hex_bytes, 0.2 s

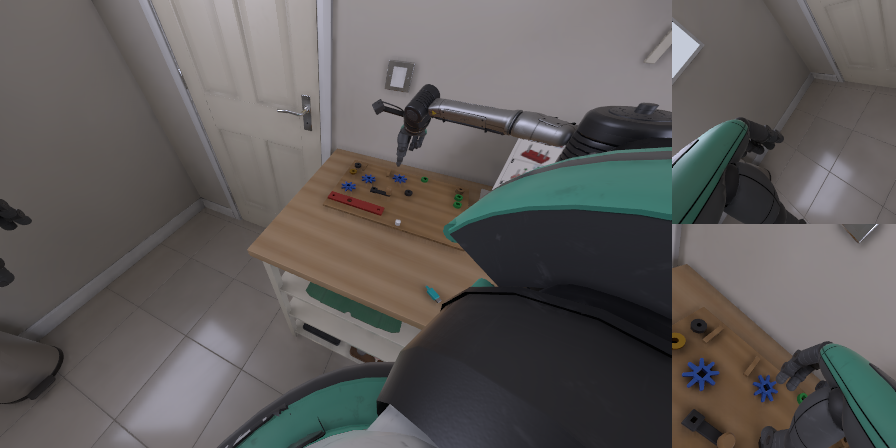R 217 385 654, -1 100 -1, 31 1 95, 48, tips 15 14 124, 23 77 125, 6 77 125, -10 40 67, -21 39 59. L -436 249 182, 0 100 0, 60 0 -80, 96, tips 15 12 123, 21 -106 124, 4 -106 125, -13 -107 122, -28 -104 102. Base. Head -37 46. Camera 529, 1 74 68, 100 -2 0

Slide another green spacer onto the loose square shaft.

68C9408ED7E880392B8A48017FF8008067F58018007EB801800800800800800800800800800800800800000800800800800800800800800800800800800800800800800800800800800
